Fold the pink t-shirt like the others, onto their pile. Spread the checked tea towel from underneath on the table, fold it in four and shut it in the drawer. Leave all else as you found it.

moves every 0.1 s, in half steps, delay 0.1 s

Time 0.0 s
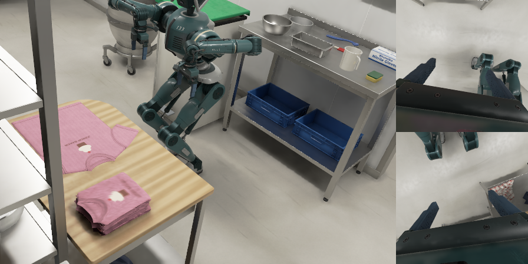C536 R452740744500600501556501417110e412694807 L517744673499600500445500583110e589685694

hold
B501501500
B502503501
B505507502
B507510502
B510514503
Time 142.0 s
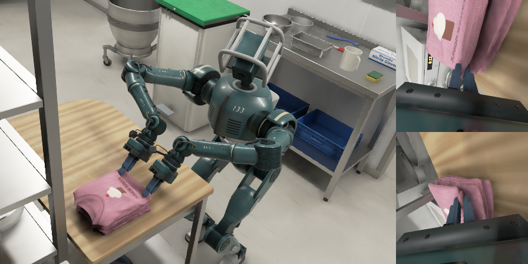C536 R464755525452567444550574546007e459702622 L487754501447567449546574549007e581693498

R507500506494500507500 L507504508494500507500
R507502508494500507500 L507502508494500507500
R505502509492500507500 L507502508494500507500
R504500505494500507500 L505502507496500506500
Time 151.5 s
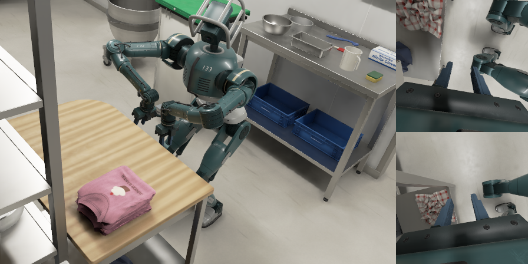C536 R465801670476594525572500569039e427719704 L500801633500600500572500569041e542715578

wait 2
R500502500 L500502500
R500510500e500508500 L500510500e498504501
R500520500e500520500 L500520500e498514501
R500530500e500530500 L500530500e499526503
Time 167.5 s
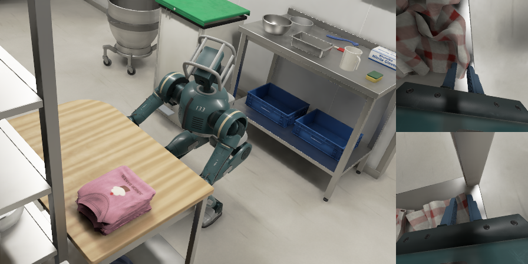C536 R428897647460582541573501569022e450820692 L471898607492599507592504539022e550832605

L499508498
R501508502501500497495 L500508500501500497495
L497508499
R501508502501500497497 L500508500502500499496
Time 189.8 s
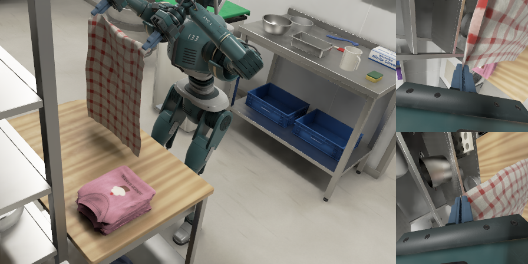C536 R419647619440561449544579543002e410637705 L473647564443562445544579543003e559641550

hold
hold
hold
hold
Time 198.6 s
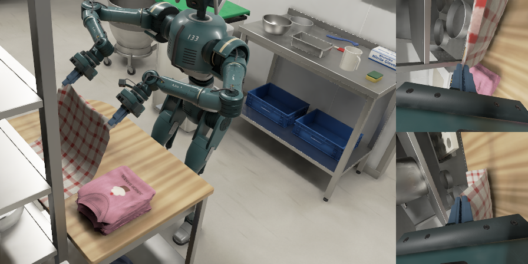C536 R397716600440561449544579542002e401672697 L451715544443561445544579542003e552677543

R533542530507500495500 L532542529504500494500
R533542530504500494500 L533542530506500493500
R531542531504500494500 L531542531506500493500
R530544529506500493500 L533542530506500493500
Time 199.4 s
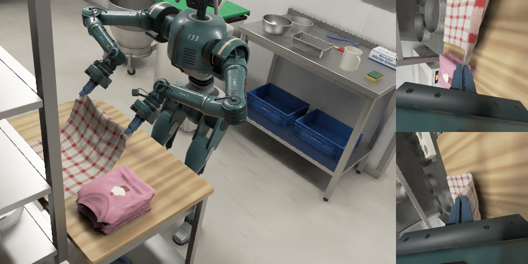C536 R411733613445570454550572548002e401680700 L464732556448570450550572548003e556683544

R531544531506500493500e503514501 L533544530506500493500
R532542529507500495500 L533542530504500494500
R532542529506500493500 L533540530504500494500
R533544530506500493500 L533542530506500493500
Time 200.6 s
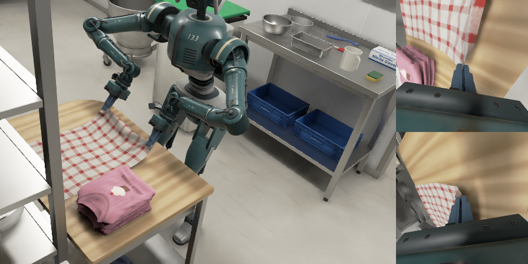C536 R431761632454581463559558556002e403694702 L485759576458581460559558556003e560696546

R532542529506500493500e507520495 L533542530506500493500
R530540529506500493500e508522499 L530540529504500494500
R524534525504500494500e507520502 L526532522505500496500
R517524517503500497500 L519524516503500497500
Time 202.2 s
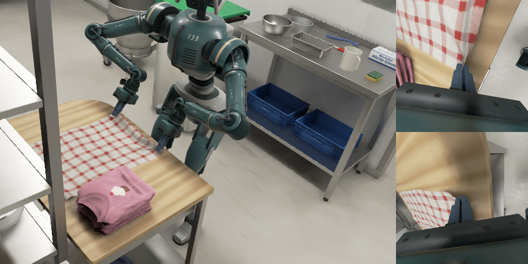C536 R439770641459586468562551559002e405700702 L494769584463586464562552559003e561702549

R507502508501500497500 L508502505
R504502505 L506502504502500499500
R503500503502500499500 L503500503
hold
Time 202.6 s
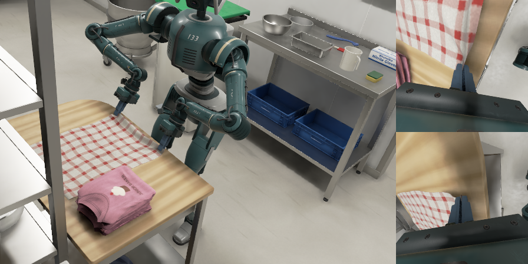C536 R441771642460586469563550560002e405700703 L495770585464587466562550560003e562703549

R500500500
hold
R500500500500500500515 L500500500499500498515
R503500503503500497500 L503500503501500497500
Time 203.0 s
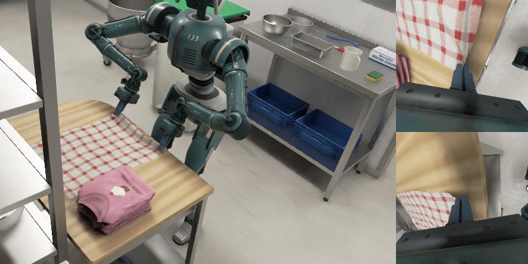C536 R441771642460587469563550560007e405700702 L495770585464587465563550560003e562703549

R507500508504500494521 L507500508504500494526
R513500512507500491500 L513500512510500492500
R516500515510500488504 L516500515511500489508
R519498516510500488500 L519498516512500487500
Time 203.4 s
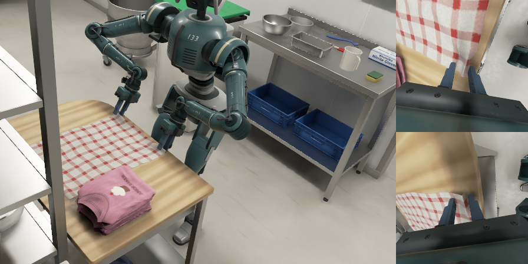C536 R443771645466590474566543562029e405699703 L498770588469590470565543563029e562702548

R519498516510498488500 L518496519512500487500
R516498513510498486500 L515496516512500487500e494486496
R510498509511500485505 L511498511512500487505
R504494505511500485500 L506494504510500488500
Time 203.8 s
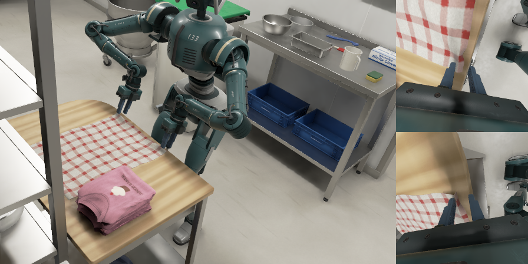C536 R446770647475595481569531566034e404697704 L501769591478595478569531566034e562699548

R501488502510498486503 L503490501510500488504
R498482501508500488500 L499484498511500489500
R499480498508500488503 L497478499511500489500
R499478498508500488500 L497478499509500490500
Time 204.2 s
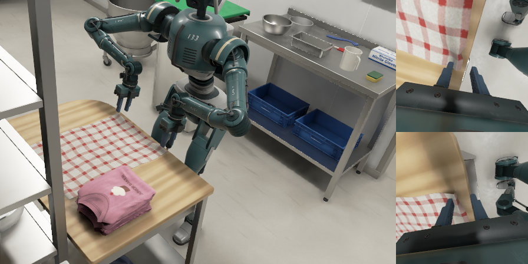C536 R446767648484598488571520568040e403693706 L501766591486598486571520568038e561696546

R497478499507500491500 L497478499508500493504
R497478499505500492500 L497478499506500493500
R499476496504500494504 L497476497506500493500
R497476497504498494500 L497478497506500493500
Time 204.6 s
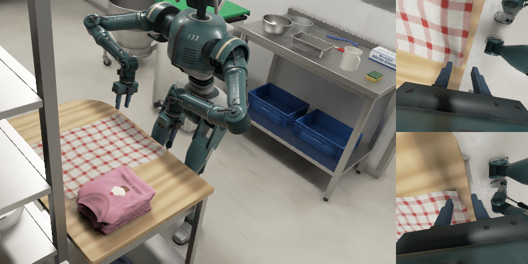C536 R446762647490599492572513568044e402690706 L500761591491599491572513569042e560693546

R497478497502498495500e496480501 L497478497505500496503
R497484497502500495500 L497482497503500497500
R499488498 L499486496
L499494498
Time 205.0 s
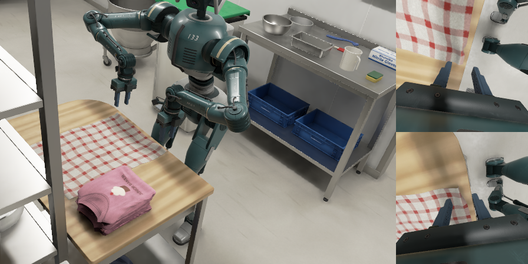C536 R445758647494600494572509569044e402687706 L500757590493600494572509569045e560691545

hold
R500500500
hold
R497500499 L497500499
R487500488502500499500 L487500488501500497500
R474500476503500497503 L475500473503500497503
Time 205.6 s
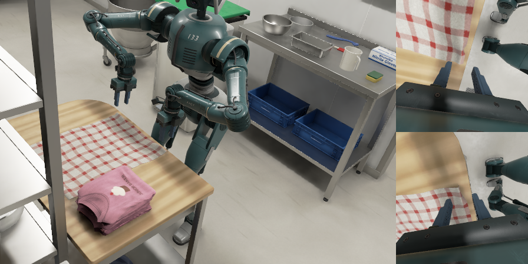C536 R445758646494600494572509569044e402686706 L499757590494600494572509569045e560690545

R457500460504500494500 L458500456505500496500
R444498448504500494503 L445500446507500495500
R438498442504500494500 L439500440507500495500e468488499
R437500440505500496500 L438500438505500496500e461486500
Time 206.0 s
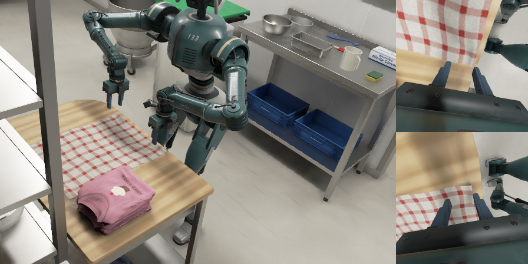C536 R435758637497600497572504569048e401685702 L490757580497600498572503569048e555689545

R437500440505500496500 L437500440503500497500
R435500441 L437500440501500497500
R435502441e503496458 L440502442
R438508442500500500500e505500457 L440508443
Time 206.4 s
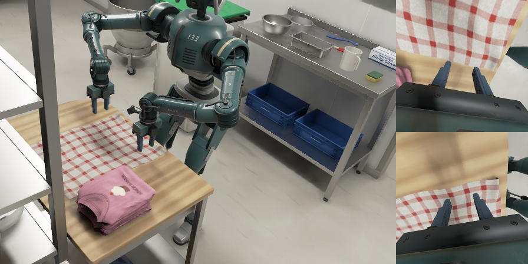C536 R422758625500600500572500569048e402685694 L477757567500600500572500569048e547688545

R438516442e508506454 L441516445
R438524444e511514451 L441524445
R441530445e514516448 L442532449
R444534448 L448536451
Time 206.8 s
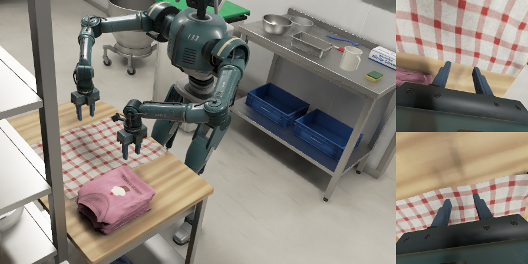C536 R408763611501600501572499569048e404687683 L463762554501600500572499569048e536690548

R454532457 L457532460
R466524468 L469524473
R483514483 L484512487
L494506496
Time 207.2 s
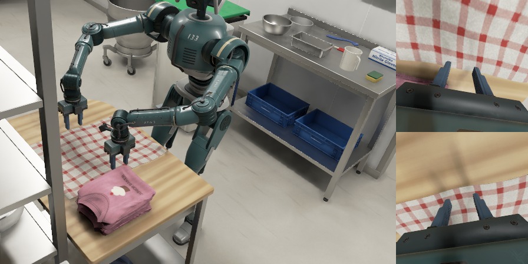C536 R400768604501600500572499569048e407690675 L456767548500600500572500569048e529692551

hold
L500500500
hold
R501504502 L503502501
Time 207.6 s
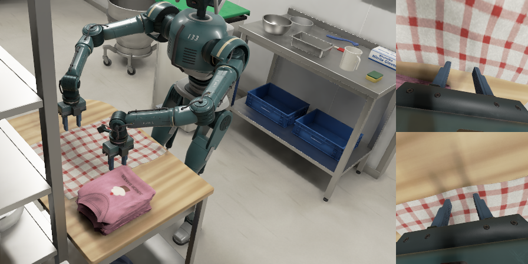C536 R400768604500600500572500569048e407690675 L456767548500600500572500569048e529693551

R503508501 L503508503
R503514503 L506514504
R505516502 L506518504
R503520503 L505520502
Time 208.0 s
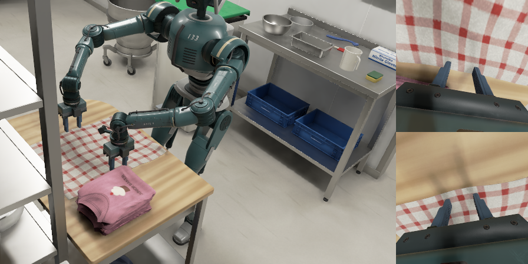C536 R401771604500600500572500569048e408691676 L457769549500600500572500569048e530694551

R502520499 L501520502
R500518500 L499516503
R500512500 L500512500
R500506500
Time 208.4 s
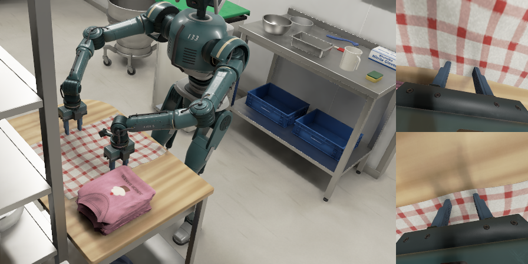C536 R401774604500600500572500569048e408693675 L457772549500600500572500569048e529695552

L500506500
hold
hold
R500504500500500500494 L502506499502500499494
hold
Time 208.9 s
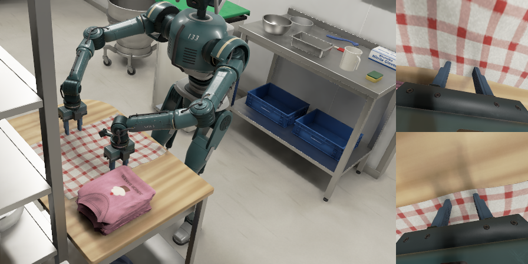C536 R401774604500600500572500569048e408693675 L457772549500600499572500569047e529696552

hold
hold
R500504500500500500494 L502506499500500500495
hold
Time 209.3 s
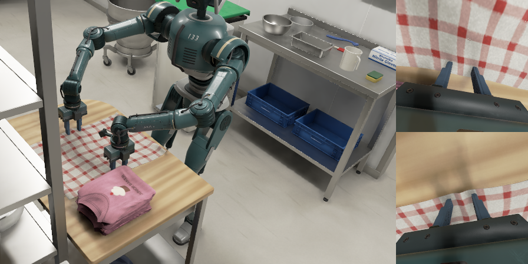C536 R401774605500600500572500569038e408693675 L457772549500600500572500569038e530696552

hold
hold
R500504500500500500495 L502506499501500497494
hold
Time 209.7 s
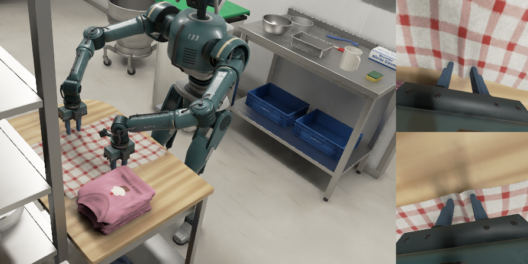C536 R401774605500600500572500569032e408693675 L457772549500600500572500569032e529696552

hold
L501506502500500500500
R500506500500500500494 L501506502500500500495
hold
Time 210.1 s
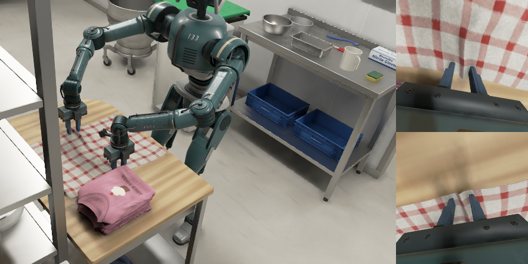C536 R401774605500600500572500569026e408693675 L457772549500600500572501569027e529696552

L502506499
hold
R500506500500500500495 L502506499502500499494
hold
hold
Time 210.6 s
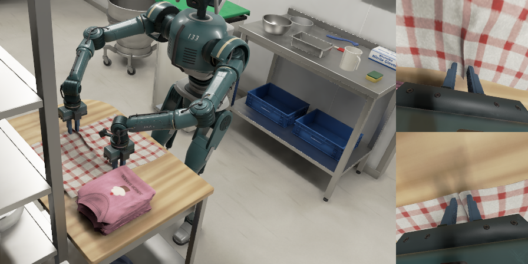C536 R401774604500600500572500569021e408693675 L457772549500600500572500569021e529696552

hold
R498506501500500500494 L503506501499500498494
hold
hold
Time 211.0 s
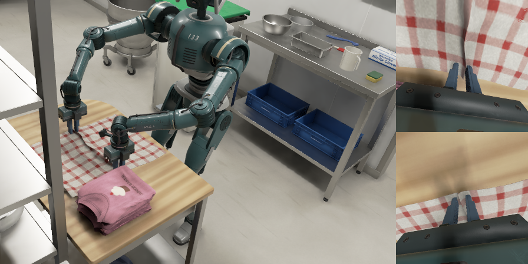C536 R401774604500600500572500569016e408693675 L457772549500600500572500569015e529696552

hold
R500506500500500500494 L502506499502500499495
hold
hold
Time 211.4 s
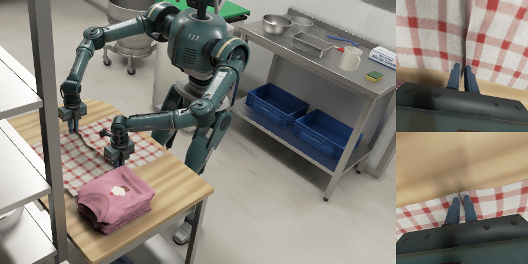C536 R401774604500600500572500569010e408693675 L457772549500600500572500569011e529696552

hold
R500506500500500500497 L502506499500500500497
hold
hold
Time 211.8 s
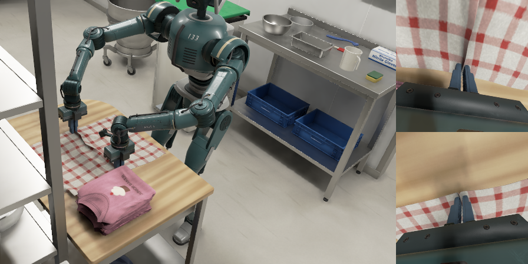C536 R401774604500600500572500569005e408693675 L457772549499600500572500569006e530696552

L500506500
R500506500500500500495 L500506500499500498495
hold
hold
hold
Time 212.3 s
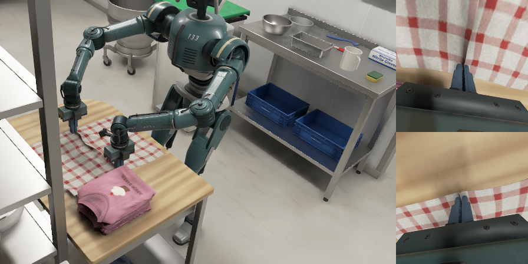C536 R401774604500600500572500569002e408693675 L457772549500600499572500569002e529696552

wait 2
R500494500 L499496498
R499482503 L499484498
R499464503 L497466497
R501452502 L496452495
R500448500e490468508 L493446494
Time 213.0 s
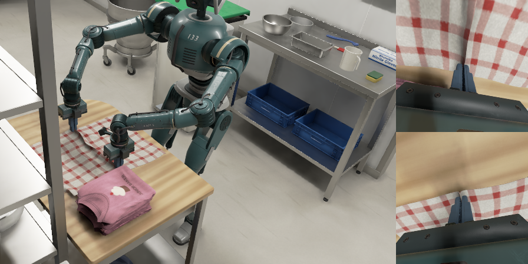C536 R401769605500600500572500569002e407690677 L457768549500600499572500569002e530693551

R500450500 L493448494e497468493
R499448498500500500500 L493448494
R499448498498500501500 L493448494499500503500
R496448495497500503500 L491450493497500503500
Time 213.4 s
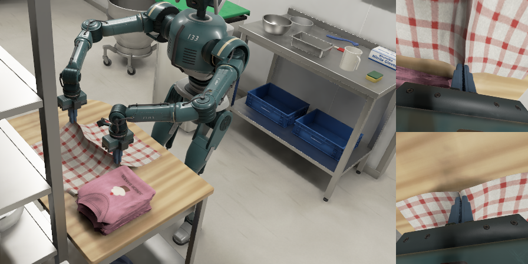C536 R401758605500600500572500569002e405684678 L456757547500600499572500569002e530687549

R493450494496500506500 L490450491497500503500
R491450493494500507500 L490450491496500506500
R490450491494500507500 L490450491494500507500
R488448490494500507500 L490450491492500507500
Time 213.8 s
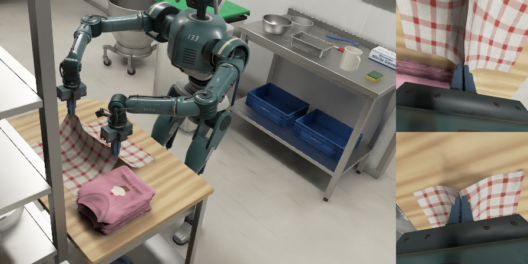C536 R399747603496600496572506569002e404680680 L453746545496600496572505569002e531682548

R487450488492500507500e496470508 L489450489492500507500
R487450488491500510500 L489452489491500510500
R486450486491500510500 L487450488491500510500
R486450486491500510500 L487450488491500510500
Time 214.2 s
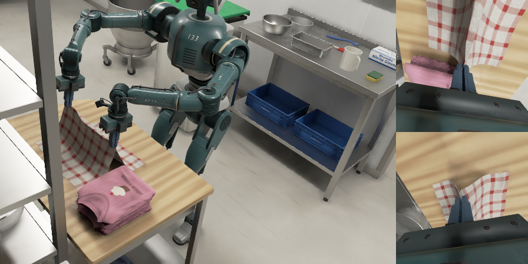C536 R397736601490599490572514568002e403674681 L451735543490599490572514568002e532678547

R484450487491500510500 L486450486491500510500
R484450487491500510500 L486452486491500510500e505474496
R485450484491500510500 L484450485491500510500e502474499
R483452483491500510500 L481452484489500511500e498474501
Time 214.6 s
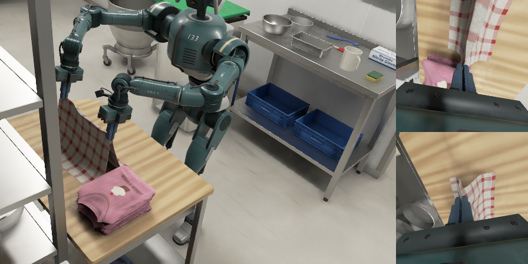C536 R393726598483597484570524567002e403670682 L448724540483597484570524567002e533673547

R482452481490500512500 L480452482489500511500
R480452482488500513500 L480452482490500512500
R480452482488500513500 L480454480488500513500
R484462485491500510500 L483462483489500511500
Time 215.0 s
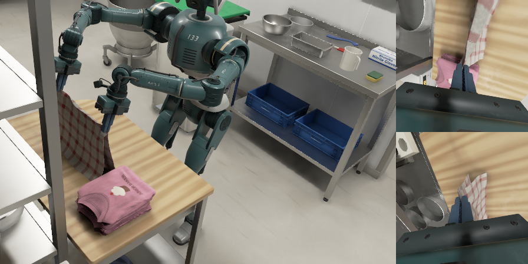C536 R389715594475594476568535565002e404666682 L444714536475594476568534565002e533669547

R487474488492500507500 L487474488492500507500
R493486492 L493486492496500506500
R497494499499500503500 L497494499
R500500500
